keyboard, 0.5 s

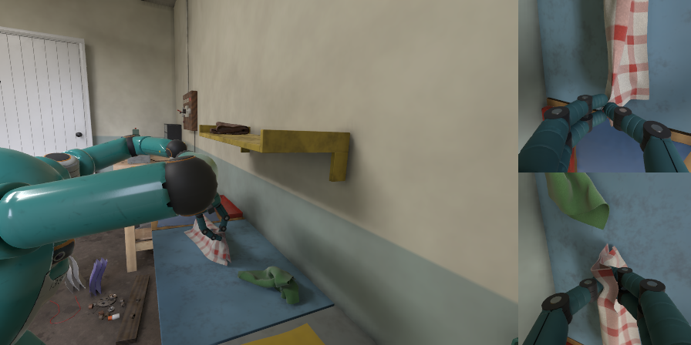R -108 326 712, 35 92 16, -82 38 -42, 0, tips 0 -6 146, 12 6 147, -12 6 147. L -222 319 942, 31 94 13, -85 34 -41, 0, tips 0 8 145, 12 -4 146, -12 -4 146. Base. Camera 427, 1 18 98, 100 -4 0

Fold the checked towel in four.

R> a29 f5 s15 i2 l4 L> a30 f4 s15 i1 l1
